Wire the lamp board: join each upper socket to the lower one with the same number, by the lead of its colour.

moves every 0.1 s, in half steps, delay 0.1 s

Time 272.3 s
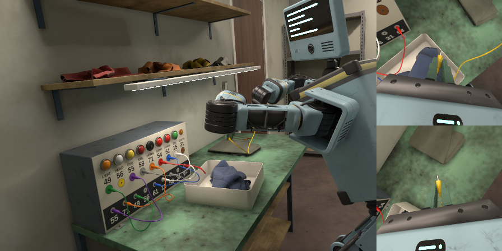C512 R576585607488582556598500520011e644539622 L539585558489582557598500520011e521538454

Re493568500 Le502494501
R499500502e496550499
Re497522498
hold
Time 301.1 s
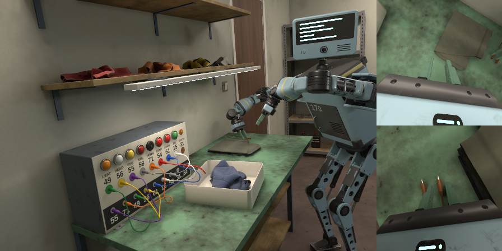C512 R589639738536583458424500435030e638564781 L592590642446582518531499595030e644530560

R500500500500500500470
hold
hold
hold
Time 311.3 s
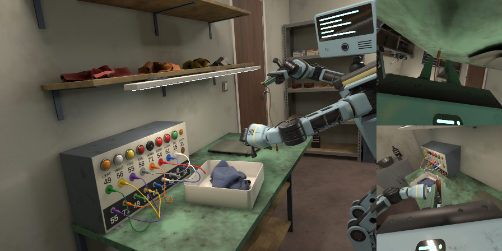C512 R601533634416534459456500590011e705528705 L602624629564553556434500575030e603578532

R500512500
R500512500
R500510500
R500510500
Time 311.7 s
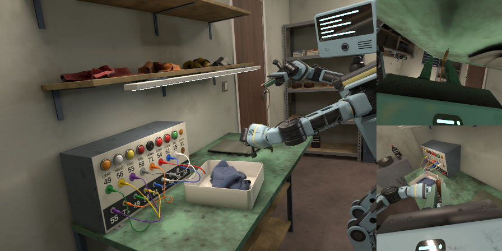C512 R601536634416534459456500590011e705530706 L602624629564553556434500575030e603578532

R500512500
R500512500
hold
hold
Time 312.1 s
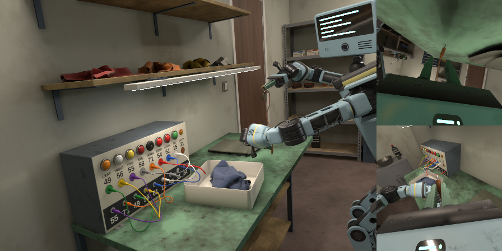C512 R601538634416534459456500590011e704531706 L602624629564553556434500575030e603578532

hold
hold
hold
hold
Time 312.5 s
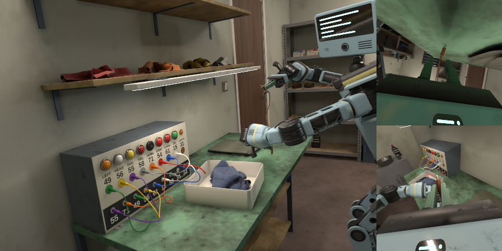C512 R601538634416534459456500590011e704531706 L602624629564553556434500575030e603578532

hold
hold
hold
hold
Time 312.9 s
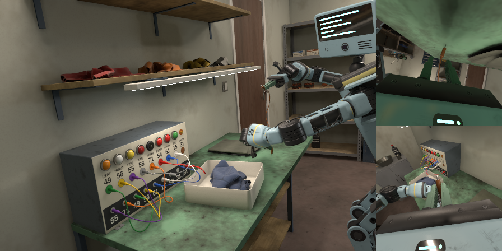C512 R601538634416534459456500590011e704531706 L602624629564553556434500575030e603578532

L502502504499500502504
L510508514501500506500
L518518524504500508500
L524530533507500512500
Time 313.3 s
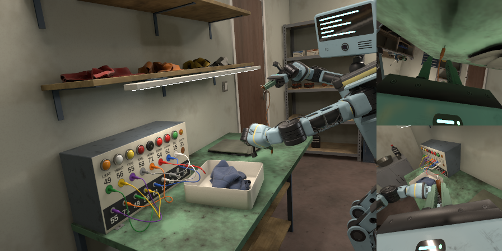C512 R601538634416534459456500590011e704531706 L604626632562554557434497575034e604579533

L525536538509498516500
L525530538507498514500
L523524530505500511500
L517512521e501500513
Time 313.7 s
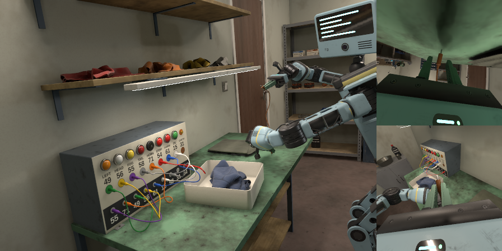C512 R601538634416534459456500590011e704531706 L609631639557557560434488574034e605582536

L513504513
hold
hold
L500500500500500500466
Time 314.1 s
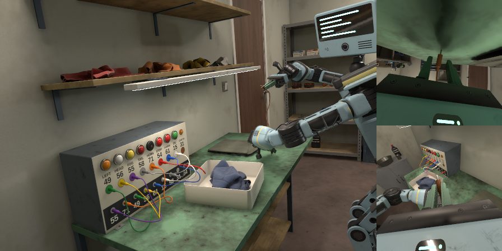C512 R601538634416534459456500590011e704531706 L611632641556557560435486575034e605582538

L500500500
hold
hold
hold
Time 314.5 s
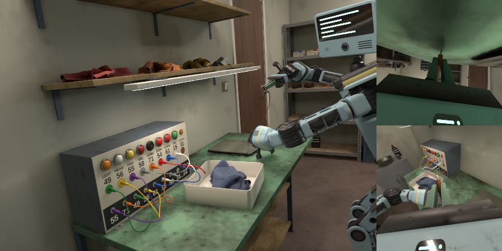C512 R601538634416534459456500590011e704531706 L611632641556557560435486575010e605582538

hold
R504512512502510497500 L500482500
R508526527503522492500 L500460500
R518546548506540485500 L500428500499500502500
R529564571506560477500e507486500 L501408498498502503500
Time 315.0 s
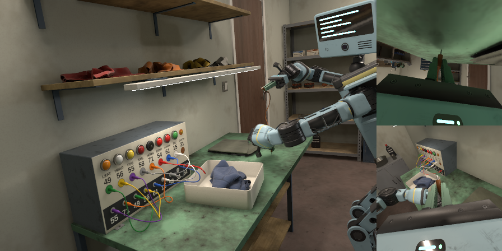C512 R602540637414537465463500593011e705531707 L611628641556557560435486574011e604580537

R544574585504572473500e505482496 L502398494490512510500
R555580590500578471500e497482491 L504404491482526519500
R563586589495582468500 L505428486473540533500
R571582584492582468500 L497452483470550545500
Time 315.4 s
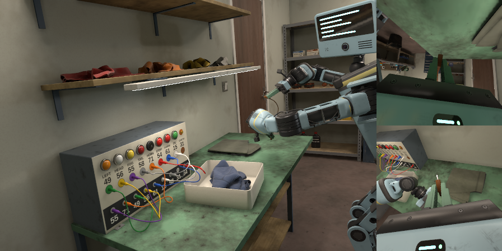C512 R612558655418556515518501598011e706529706 L612606639556568547446487583010e600563541

R578586577487582469500 L491478484472556551500e503424574
R584582569483580472500 L485490487477560555500e509432569
R582578558481576475500 L477490494484560556500e513442559
R573570545482570480500e493524503 L472488503490560558500e514450551
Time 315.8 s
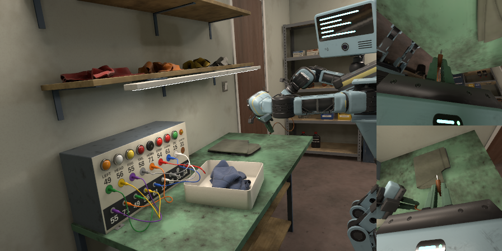C512 R629575671451573547570501571011e703532706 L609601636536592512490492599010e602548555

R556552528485552487500e499508502 L471484511498560557500e513456535
R536532515488532492500e504490501 L471480521506562555500e510462521
R515512506e503488499 L474472531513562552500e507464507
R504504501498504499500 L478468540520562550500e504470498
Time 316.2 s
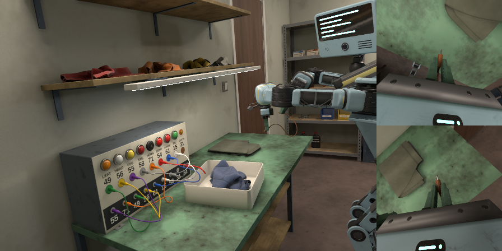C512 R640584677474581552590500544011e703532706 L603598639498600504537497593010e604540560

L484466549526564544500e500476486
L489462555531564540500
L498464557535560534500
L505462554535554526500
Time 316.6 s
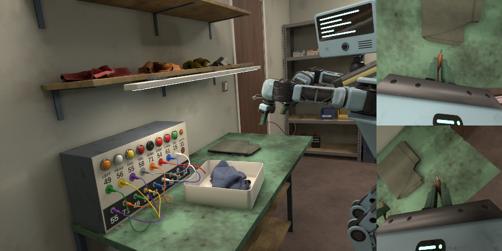C512 R640585677475582552590500543011e703532706 L600591649475593526572500569010e604536558

L507472539526540518500
L506482523518524510500
L504492512509512504500
hold
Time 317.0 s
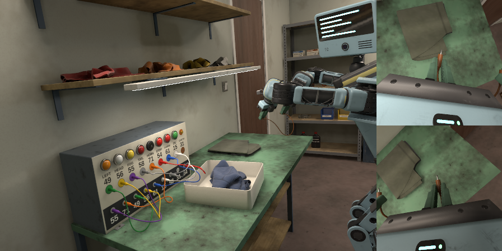C512 R640585676475582552590500543011e703532706 L602585658475581553590500543010e602539552

hold
L500500500
hold
Re498526506
Re494550508
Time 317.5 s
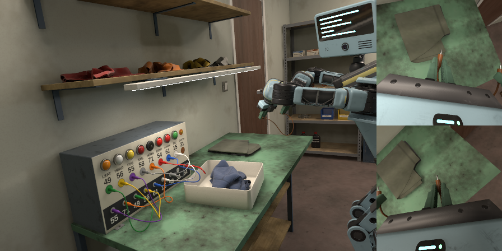C512 R640585676475581552590500544011e703534706 L602585658475580554590500543010e602539553

Re493558507
R499500502e494558506
Re495558504
Re492558497
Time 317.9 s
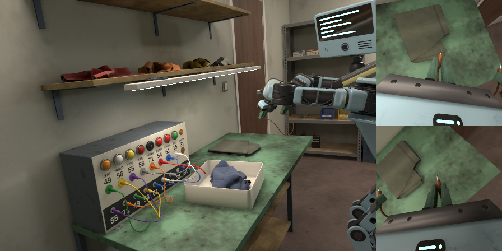C512 R640585676475582552590500544011e702547707 L602584658475580554590500543010e602539553

R500500500e493542496
hold
hold
hold
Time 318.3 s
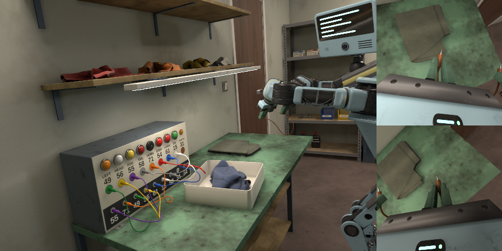C512 R640585677475581552590500544011e701552707 L602585658475580554590500543010e602539553

B501500501
B505503506
B513509515
B522516526
B530522536
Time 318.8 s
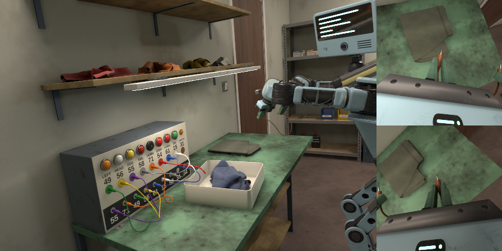C512 R631584673472581551588500548011e690552705 L593584652472580552589500547010e597539547

B537527544
B543531551
B547535556
B550537560
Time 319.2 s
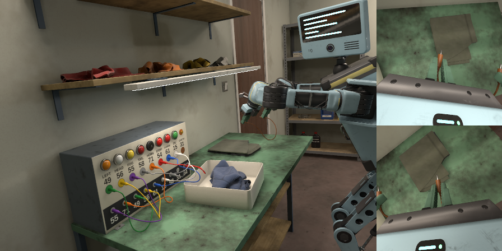C512 R596585655465582546580500560011e650552696 L562585630465580548581500559010e582539526

R498500499 B551539562
B551539562
B550538560
B547535557
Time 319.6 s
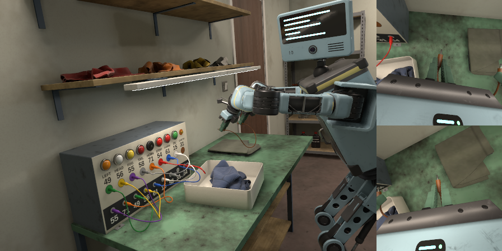C512 R556585626458582539568500574011e602552677 L528585595457581541569500573010e567539497

B543532553
B537528546
B531523537
B524516528
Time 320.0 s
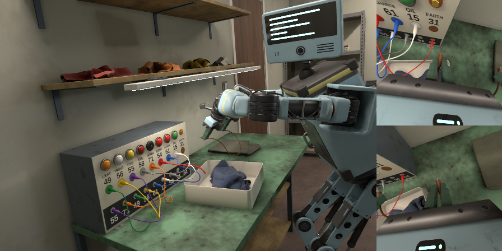C512 R533585602453582534558500582011e575552661 L508585567452581535559500581010e561539478

B515510518
B506504508
hold
hold
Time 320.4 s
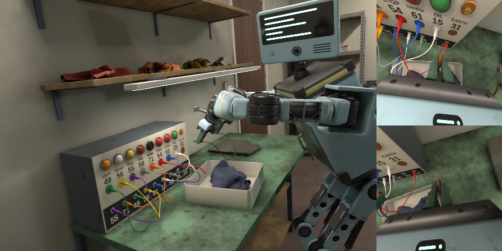C512 R526585593451581531554500584011e562552651 L503585557451581533555500584010e558539468

hold
hold
hold
hold
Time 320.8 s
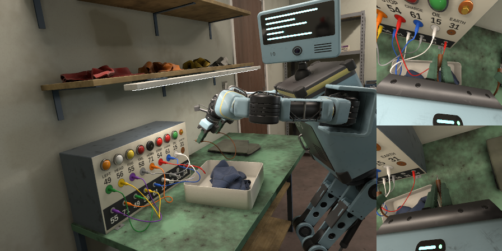C512 R526585594451581531554500584011e562552652 L503585558451581533555500584010e558539468

hold
hold
hold
R496502502 L498508499
R492502504e502486504 L499518497
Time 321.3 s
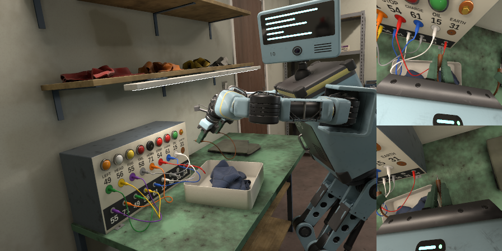C512 R526585594451581531554500584011e562552652 L503585558450580533555500584010e558539468

R486506507e503476509 L494536498
R478508511e505470511 L489550502
R469514518e507472514 L479562510
R462514520e508472513 L472564517
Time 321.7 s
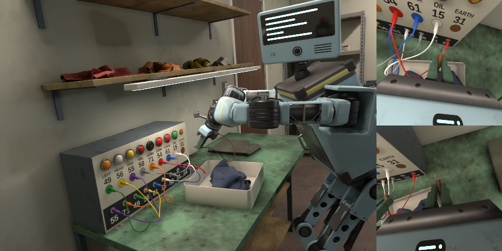C512 R521587596451581532554500584011e563546654 L500595558451580533555500584010e557544469

R461516522500502500500e506480509 L467572521
R461514522e504490508 L464572521
R466514518e503500507 L462572513
R474510514 L461564505
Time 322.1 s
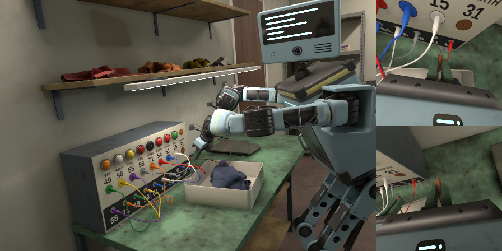C512 R513590601452581532555500583011e564544656 L493610562451581533555500584010e554553477

R484506509 L462552499
R489504505 L467544495
L475530490
L485518494500502500500
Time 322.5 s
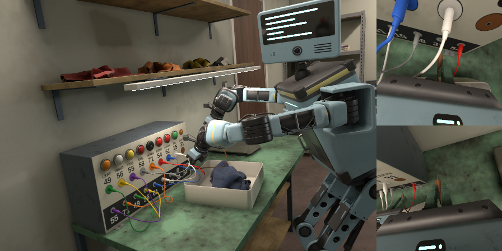C512 R510591602452581532555500584011e565545656 L485620561451580533555500584010e554559481

L489506498
L493502503
hold
hold
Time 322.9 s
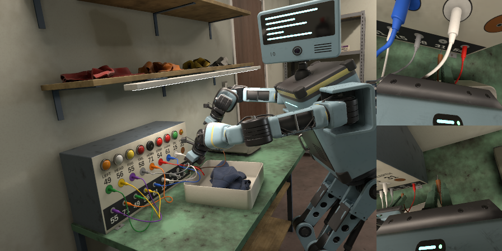C512 R510591602452581532555500584011e565545656 L484621561451581533556500583010e554560481

hold
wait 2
L497502501498500499500
L493504503
L494504506498500496500
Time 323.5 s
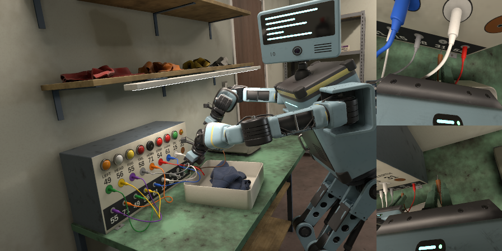C512 R510591602452581532555500584011e565545656 L483621561451581532556500583010e554560482

L493504507
L491502506
L491500506
L490498508
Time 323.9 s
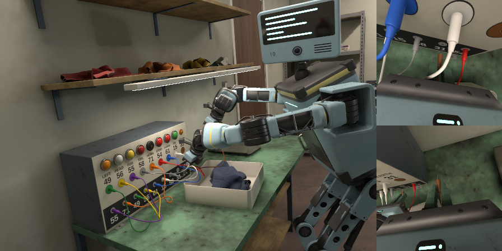C512 R510591602452581532555500584011e565545656 L482622563452582532555500583010e554561485

L490500508
L491500506
L491500506
L491500506
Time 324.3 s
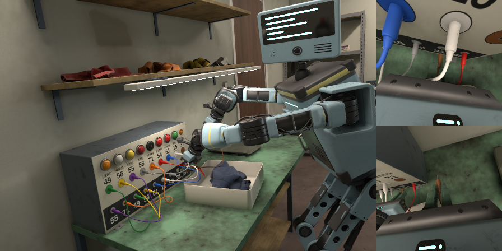C512 R510591602451581532555500584011e565545656 L479622564452582532555500583010e553561488

L490500508
L490500508
L487498508
L487498508
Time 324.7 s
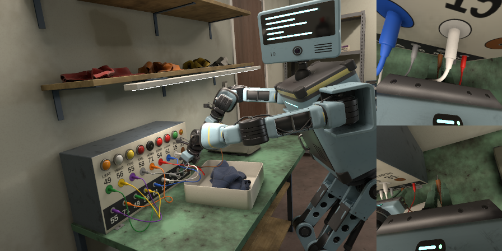C512 R510591602451581532555500584011e565545656 L478622565453582532555500583010e553562491

R499502502 L486498510
L485498512
L482498512
L481500514
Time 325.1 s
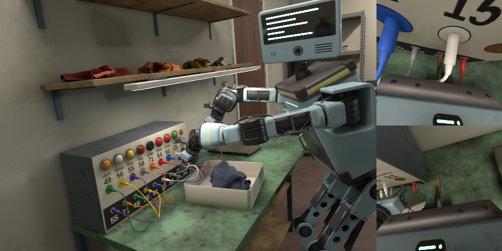C512 R511591602451581532555500584011e565545656 L477622566453582532555500583010e553562493

L478500514
L481498514
L496502502
L498500503
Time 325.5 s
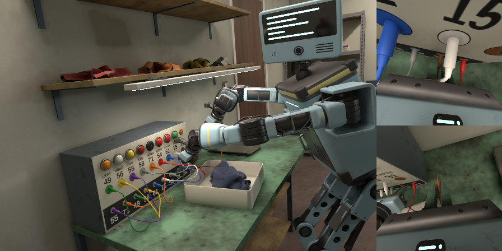C512 R511591602451581532555500584011e565545656 L476622566452581532555500583010e553563493

L498500503
hold
hold
hold
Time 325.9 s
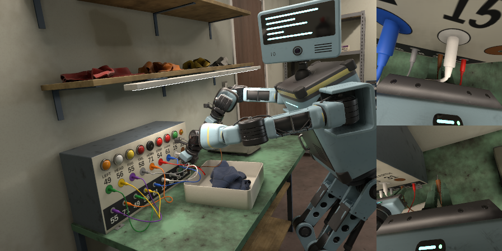C512 R510591602451581532555500584011e565545656 L476622566452581532555500583010e553563492

L501498503
L504498501498500499517
hold
hold
hold
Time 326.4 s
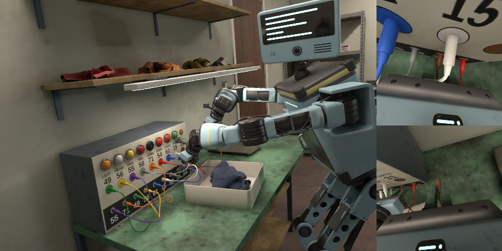C512 R510591602452581532555500584011e565545656 L477622566452581532555500583027e553562491

hold
hold
hold
L509488494
L520472485
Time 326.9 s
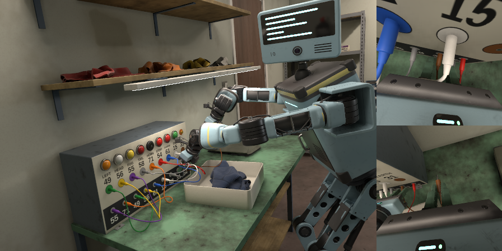C512 R510591602451581532555500584011e565545656 L477622566452582532555500583027e553562492

L537448474
R501498498 L551428464
R501490498 L556420449e514446418
R501484496 L558420433e523444409
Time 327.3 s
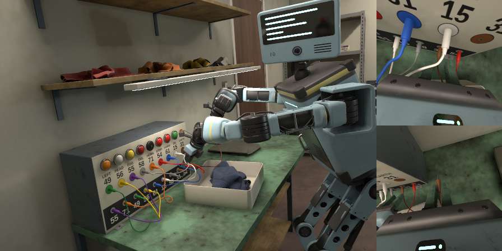C512 R510591602452581532555500584011e565544656 L486609560452582532555500583027e555553476

R496486481 L561422403e539450389
R491492460 L561428377e556460374
R482500430 L551442368e565470382
R476514407 L537464378499500497500
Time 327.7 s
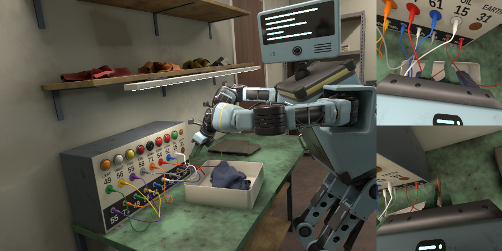C512 R509588596452581532555500584011e562543648 L498593538452582532555500583027e566544452

R469522397500500500500 L518482413
R464528403 L506496448
R455530431 L502500479
R451536462 L500500493
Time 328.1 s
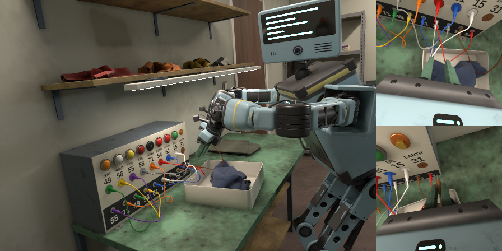C512 R502593576452582532555499583011e557547627 L502590522452582532555500583027e573544442

R455532491
R463526511e499508494
R474518516
R482510512 L500500500500500500503
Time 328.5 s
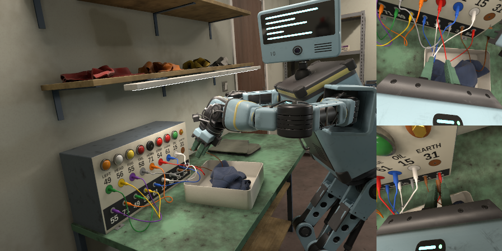C512 R493599574452581532555500583011e557550623 L502590522453582531555500583027e573545442

R488504507
R494502506
R498500503
hold
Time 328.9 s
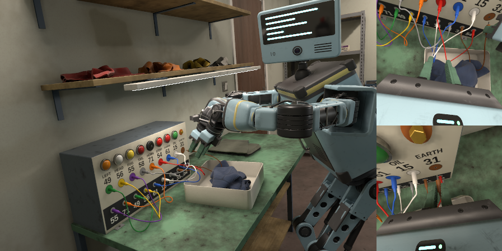C512 R491600576451581532555500584011e557550624 L502590522453582532555500583030e573545442

hold
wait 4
R500498500
hold
hold
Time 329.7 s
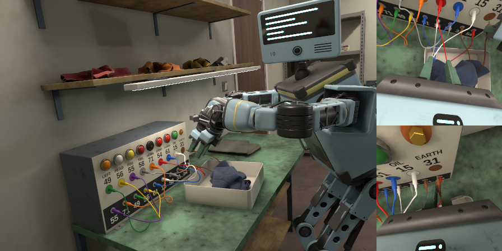C512 R491600576451581532555500584011e557550624 L502590522453582532555500583030e573545442

hold
R497500501498500499500
R493502503
R492504504
R491504506
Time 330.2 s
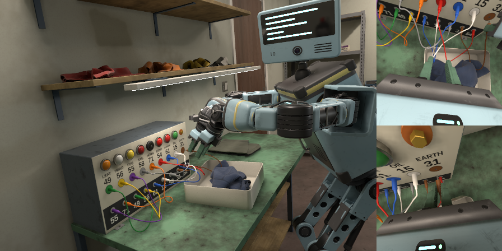C512 R490600576452582531555500584011e557550624 L502590522453582532555500583030e573545442

R491500506
R491500506
R491500506
R490500508
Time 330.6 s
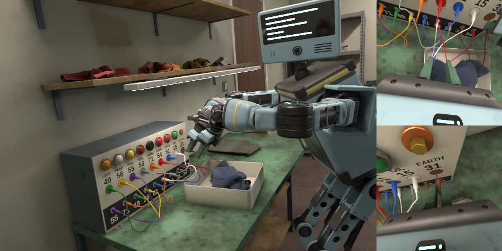C512 R488601578452582531555500584011e557551624 L502590522453582532555500583030e573545442

R490500508
R491500506
R491500506
R490500508501502498500
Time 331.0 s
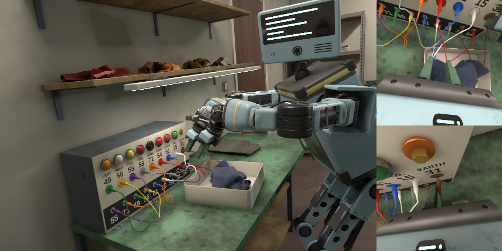C512 R486600579452582531555500584011e557551624 L502590522453582532555500583030e573545442

R487500508
R487500508
R487502508
R485502512
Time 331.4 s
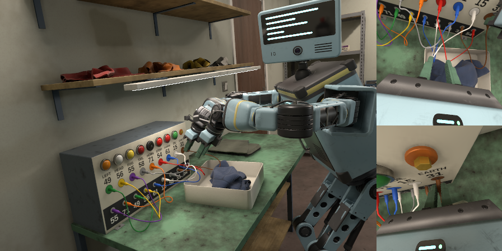C512 R485600580453583532555500583011e557551623 L502590522452582532555500583030e573545442

R482502512
R482502512
R480502515
R476502518
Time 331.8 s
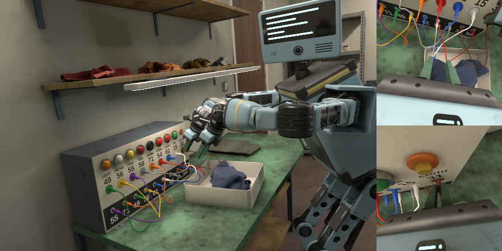C512 R484600580454583531555499583011e557551623 L503590522452582532555500583030e573545442

R473502518 L496502502
R496504502500500500500
R496502502502500504500
hold
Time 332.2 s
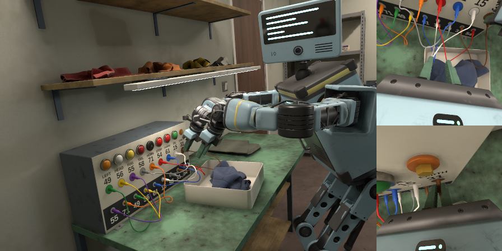C512 R484600580454583531555499584011e557551623 L502590522453582532555500583030e573544442

R495502504501500503500
hold
hold
R499500502499502504500
R500500500499502504516
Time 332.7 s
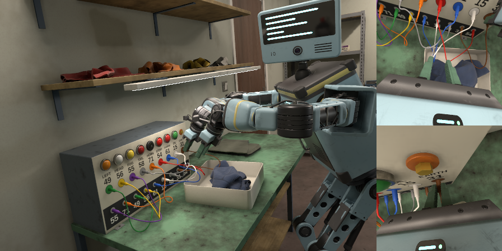C512 R484600580454583531555499584011e557551623 L502590522453582532555500583030e573545442

R502500501
R503500499502500501500 L500500500
hold
hold
